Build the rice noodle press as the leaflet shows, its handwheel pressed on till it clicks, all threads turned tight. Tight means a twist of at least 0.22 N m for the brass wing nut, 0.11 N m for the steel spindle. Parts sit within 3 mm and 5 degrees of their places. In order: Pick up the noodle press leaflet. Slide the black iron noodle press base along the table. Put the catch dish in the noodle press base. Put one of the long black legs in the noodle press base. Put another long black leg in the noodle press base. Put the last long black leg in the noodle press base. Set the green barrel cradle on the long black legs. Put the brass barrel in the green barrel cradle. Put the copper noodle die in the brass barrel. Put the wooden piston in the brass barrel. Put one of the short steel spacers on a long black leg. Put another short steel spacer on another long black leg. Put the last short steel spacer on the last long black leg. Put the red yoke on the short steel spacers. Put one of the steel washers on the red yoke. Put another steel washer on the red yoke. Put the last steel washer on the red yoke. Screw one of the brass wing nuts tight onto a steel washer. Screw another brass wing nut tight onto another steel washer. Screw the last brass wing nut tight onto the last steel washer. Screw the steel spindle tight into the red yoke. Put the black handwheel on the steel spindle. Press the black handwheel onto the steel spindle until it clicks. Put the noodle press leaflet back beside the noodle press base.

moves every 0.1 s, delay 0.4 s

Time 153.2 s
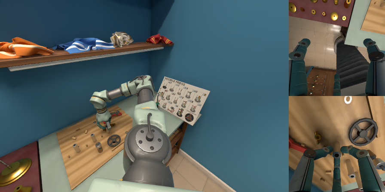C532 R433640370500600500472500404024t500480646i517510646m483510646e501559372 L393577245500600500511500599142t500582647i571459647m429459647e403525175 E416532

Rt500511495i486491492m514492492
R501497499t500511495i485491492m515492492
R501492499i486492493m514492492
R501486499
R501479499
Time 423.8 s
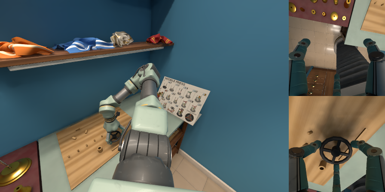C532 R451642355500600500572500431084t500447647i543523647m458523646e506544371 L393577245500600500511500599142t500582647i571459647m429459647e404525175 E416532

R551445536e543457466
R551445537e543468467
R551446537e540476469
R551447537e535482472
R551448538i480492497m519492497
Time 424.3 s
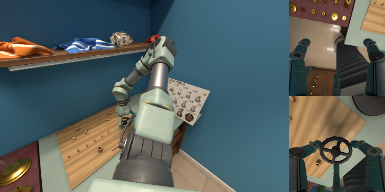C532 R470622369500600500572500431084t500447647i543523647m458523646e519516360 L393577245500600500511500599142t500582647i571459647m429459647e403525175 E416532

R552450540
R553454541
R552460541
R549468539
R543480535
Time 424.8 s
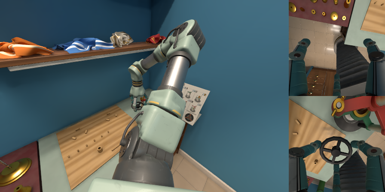C532 R491600385499600500572500430084t500447647i543523647m458523646e536504346 L393577245500600500511500599142t500582647i571459647m429459647e403525175 E416532

R535491529
R524503520
R515510511
R507509504
hold
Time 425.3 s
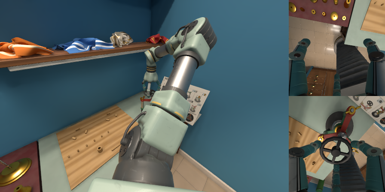C532 R511586402499600500572500431084t500447647i543523647m457523647e542504342 L393577245500600500511500599142t500582647i571459647m429459647e403525175 E416532

hold
R501498498
hold
hold
R502501499
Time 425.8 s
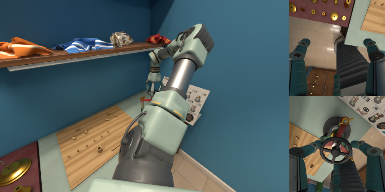C532 R516589406500600500572500431084t500447647i543523647m457523647e542507344 L393577245500600500511500599142t500582647i571459647m429459647e403525175 E416532

R502504498m520493496
R502506498
R501505498
R501503499
hold
R501499498
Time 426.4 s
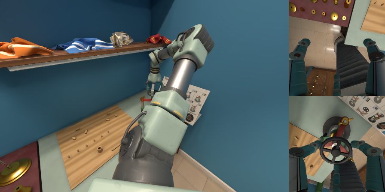C532 R516591406500600500572500431084t500448647i543523647m458523646e543507345 L393577245500600500511500599142t500582647i571459647m429459647e403525175 E416532

hold
hold
hold
R501498498
R501500498
hold
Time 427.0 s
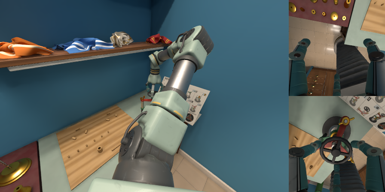C532 R516592406500600500572500431084t500448647i543523647m458524646e543508345 L393577245500600500511500599142t500582647i571459647m429459647e403525175 E416532

R501501499
R501501499
R501501499
hold
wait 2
R501499498t500508500i485494498m514494498
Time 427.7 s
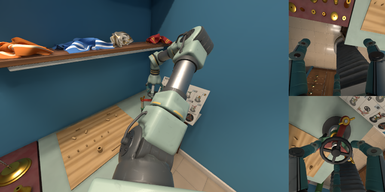C532 R516593406500600500572500431084t500448647i543523647m458524646e543509345 L393577245500600500511500599142t500582647i571459647m429459647e403525175 E416532

Rt500503500i495498500m505498500
Rt500499500i501500500m499500500
Rt500498500i502501500m498501500
Rt500497500i502502500m498502500
Rt500496500i503502500m497502500
R501498499t500496500i504503500m495504500
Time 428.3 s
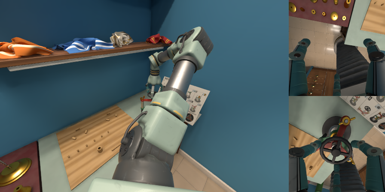C532 R516594406500600500572500431085t500447647i544524647m457524647e543509345 L393577245500600500511500599142t500582647i571459647m429459647e403525175 E416532

Rt500499500i503503500
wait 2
R501498499t500501500
R500496500
R499492501
R499487500
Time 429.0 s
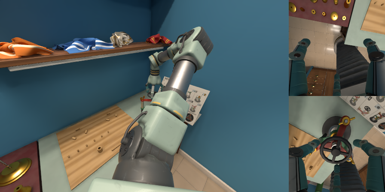C532 R516594406500600500572500431098t500442647i549528647m451528647e543509346 L393577245500600500511500599142t500582647i571459647m429459647e403525175 E416532

R500485499
R501487499
R501492499
hold
Rt500504500i497499500m504498500
Rt500512500i490495500m510494500
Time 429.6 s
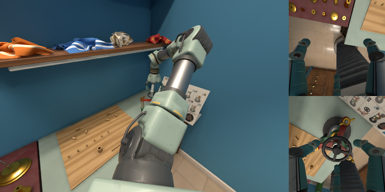C532 R516591407500600500572500431097t500443647i549528647m451528647e542508345 L393577245500600500511500599142t500582647i571459647m429459647e403525175 E416532

Rm510494500
Rt500509500i490494500m510494500
Rt500503499i495497499m505497499
Rt500517496i479488494m521488494
Rt500503500i496498500m504498500
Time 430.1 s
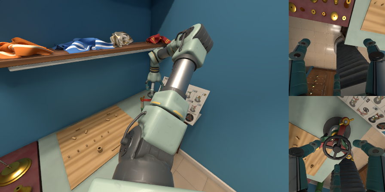C532 R516589407500600500572500431089t500448647i546526647m455526647e542507345 L393577245500600500511500599142t500582647i571459647m429459647e403525175 E416532

Rt500516497i480489494m519489494
Rt500495502i507504503m492504503
Ri508505502m491505502
hold
hold
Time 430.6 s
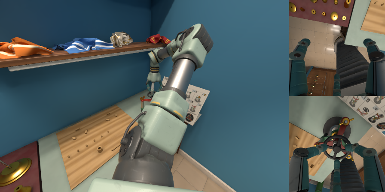C532 R516589407500600500572500431051t500464645i528516644m472516644e542507345 L393577245500600500511500599142t500582647i571459647m429459647e403525175 E416532

hold
Ri501500500
hold
hold
hold
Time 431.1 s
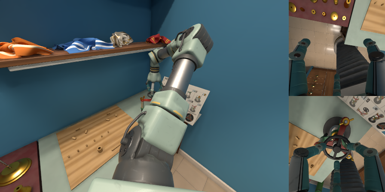C532 R516589407500600500572500431063t500460647i534520647m466520646e542507345 L393577245500600500511500599142t500582647i571459647m429459647e403525175 E416532

R501501499
R501504499
R501506499
R501506499
R501505499
R501506498
R501508499
R501509499i501501501m500501501
R501511500
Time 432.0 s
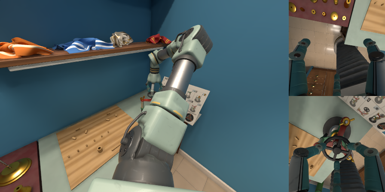C532 R516591407500600500572500431063t500460647i534520646m465520646e542508345 L393577245500600500511500599142t500582647i571459647m429459647e403525175 E416532

R501512500
Rm500501502
hold
Ri501502502
hold
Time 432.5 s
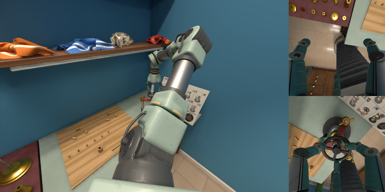C532 R516592408500600500572500431063t500460647i534519646m465519646e542509347 L393577245500600500511500599142t500582647i571459647m429459647e403525177 E416532

Ri501503502m500502502
Rt500501500
hold
R501511499
R501506499
R501501499i501504503m499503503
R501497499i501504502
R501495499t500496500i505506502m495505502
R501495498t500487500i514511500m486510500
Rt500483500i518511499m480513499
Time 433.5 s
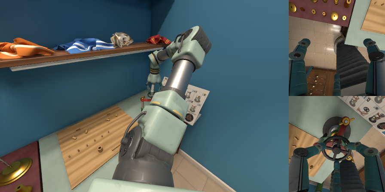C532 R516591408500600500572500431063t500460647i535519646m466519646e542509347 L393577246500600500511500599142t500582647i571459647m429459647e403525177 E416532

Rt500488500i511505498m488506498
R501497498i504500499m496501499
Rm501498499
R501500500
R501504500
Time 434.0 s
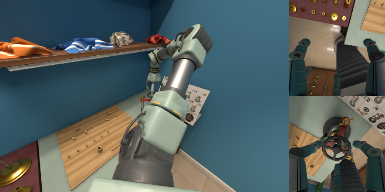C532 R516590407500600500572500431096t500446647i548530648m451530648e542507345 L393577245500600500511500599142t500582647i571459647m429459647e403525175 E416532

R501509499
R501513498
R501513498
R501509499
R501504499
